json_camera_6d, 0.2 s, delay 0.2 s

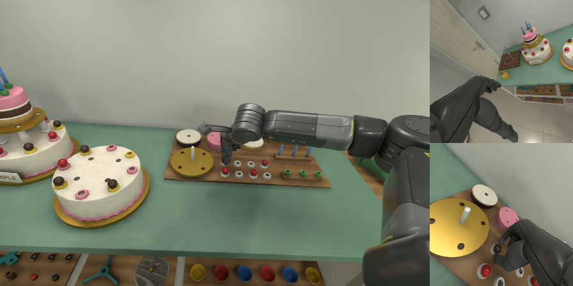R 33 47 681, -8 80 59, -15 -60 79, 12, tips 15 28 124, 15 67 125, 6 44 74, -10 40 66, -21 40 59. L -540 46 65, -8 80 59, 57 53 -64, 96, tips 15 12 123, 21 -106 124, 4 -106 125, -13 -107 122, -28 -104 102. Base. Head -35 30. Camera 475, 8 -80 -59
{"right": {"position": [0.033, 0.047, 0.681], "rotation": [-0.985, 0.027, -0.171, -0.154, -0.596, 0.788], "gripper": 0.012, "thumb": [0.015, 0.028, 0.124], "index": [0.015, 0.067, 0.125], "middle": [0.006, 0.044, 0.074], "ring": [-0.010, 0.040, 0.066], "little": [-0.021, 0.040, 0.059]}, "left": {"position": [-0.540, 0.046, 0.065], "rotation": [0.821, -0.284, 0.496, 0.566, 0.526, -0.635], "gripper": 0.096, "thumb": [0.015, 0.012, 0.123], "index": [0.021, -0.106, 0.124], "middle": [0.004, -0.106, 0.125], "ring": [-0.013, -0.107, 0.122], "little": [-0.028, -0.104, 0.102]}, "base": [0.000, 0.000, 0.000], "head": [-0.608, 0.519]}

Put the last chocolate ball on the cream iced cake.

{"right": {"position": [0.032, 0.052, 0.686], "rotation": [-0.985, 0.026, -0.172, -0.154, -0.597, 0.788], "gripper": 0.005, "thumb": [0.015, 0.032, 0.124], "index": [0.015, 0.061, 0.125], "middle": [0.006, 0.044, 0.074], "ring": [-0.010, 0.040, 0.066], "little": [-0.021, 0.040, 0.060]}, "left": {"position": [-0.540, 0.046, 0.065], "rotation": [0.821, -0.285, 0.495, 0.566, 0.525, -0.635], "gripper": 0.096, "thumb": [0.015, 0.012, 0.123], "index": [0.021, -0.106, 0.124], "middle": [0.004, -0.106, 0.125], "ring": [-0.013, -0.107, 0.122], "little": [-0.028, -0.104, 0.102]}, "base": [0.000, 0.000, 0.000], "head": [-0.608, 0.519]}
